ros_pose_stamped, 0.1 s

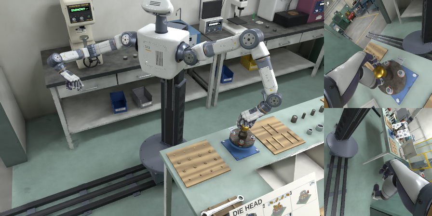R 440 -421 993, 24 9 -97, -36 93 0, 22, tips 16 21 107, 17 72 108, 7 44 74, -10 40 66, -22 39 60. L 180 617 967, -1 -1 -100, -51 86 0, 36, tips 14 -21 124, 23 -72 125, 6 -72 125, -10 -43 56, -22 -42 51. Base. Camera 1307 775 1906, -67 -41 -61, -52 85 -1
right_pose: {position: {x: 0.4399, y: -0.4207, z: 0.9930}, orientation: {x: -0.181, y: 0.975, z: 0.021, w: 0.125}}
right_gripper: {position: 0.0219}
right_thumb: {thumb_x: 0.0162, thumb_y: 0.0211, thumb_z: 0.1065}
right_index: {index_x: 0.0166, index_y: 0.0723, index_z: 0.1077}
right_middle: {middle_x: 0.0065, middle_y: 0.0437, middle_z: 0.0741}
right_ring: {ring_x: -0.0099, ring_y: 0.0401, ring_z: 0.0661}
right_little: {little_x: -0.0217, little_y: 0.0386, little_z: 0.0596}
left_pose: {position: {x: 0.1800, y: 0.6170, z: 0.9669}, orientation: {x: 0.263, y: -0.965, z: 0.002, w: 0.003}}
left_gripper: {position: 0.0356}
left_thumb: {thumb_x: 0.0143, thumb_y: -0.0213, thumb_z: 0.1241}
left_index: {index_x: 0.0235, index_y: -0.0719, index_z: 0.1254}
left_middle: {middle_x: 0.0057, middle_y: -0.0720, middle_z: 0.1255}
left_ring: {ring_x: -0.0099, ring_y: -0.0432, ring_z: 0.0559}
left_little: {little_x: -0.0220, little_y: -0.0421, little_z: 0.0507}
base: {forward: 0.0000, left: 0.0000, turn_left: 0.000}

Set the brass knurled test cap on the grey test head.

right_pose: {position: {x: 0.4394, y: -0.4207, z: 0.9932}, orientation: {x: -0.181, y: 0.975, z: 0.021, w: 0.125}}
right_gripper: {position: 0.0220}
right_thumb: {thumb_x: 0.0162, thumb_y: 0.0215, thumb_z: 0.1070}
right_index: {index_x: 0.0166, index_y: 0.0729, index_z: 0.1077}
right_middle: {middle_x: 0.0066, middle_y: 0.0438, middle_z: 0.0742}
right_ring: {ring_x: -0.0100, ring_y: 0.0400, ring_z: 0.0660}
right_little: {little_x: -0.0214, little_y: 0.0386, little_z: 0.0595}
left_pose: {position: {x: 0.1792, y: 0.6175, z: 0.9679}, orientation: {x: 0.264, y: -0.965, z: 0.001, w: 0.004}}
left_gripper: {position: 0.0399}
left_thumb: {thumb_x: 0.0143, thumb_y: -0.0182, thumb_z: 0.1242}
left_index: {index_x: 0.0235, index_y: -0.0749, index_z: 0.1254}
left_middle: {middle_x: 0.0057, middle_y: -0.0750, middle_z: 0.1255}
left_ring: {ring_x: -0.0100, ring_y: -0.0434, ring_z: 0.0559}
left_little: {little_x: -0.0216, little_y: -0.0421, little_z: 0.0506}
